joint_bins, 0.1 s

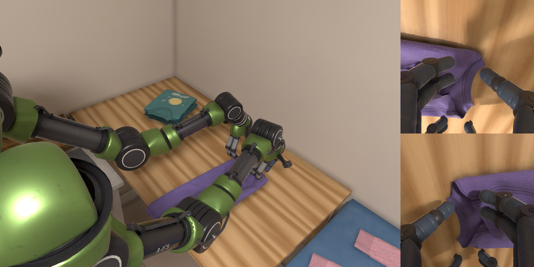R joints -13 43 65 -5 -67 -164, 761 -64 49, 0 11 -99, -100 2 0, 30, tips 0 -24 146, 12 23 147, -12 23 147. L joints -13 45 61 -4 -66 -164, 770 61 47, -1 -10 -99, 100 1 -1, 30, tips 0 24 145, 12 -23 147, -12 -23 147. Torso joints 512. Base. Camera 71 -471 819, 53 57 -63, 76 -65 5

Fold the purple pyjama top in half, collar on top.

128 128 127 128 129 128 61 128 128 128 128 128 128 128 128 128 128 128 127 128 129 128 61 128 128 128 128 128 128 128 128 128 128 128 128 128
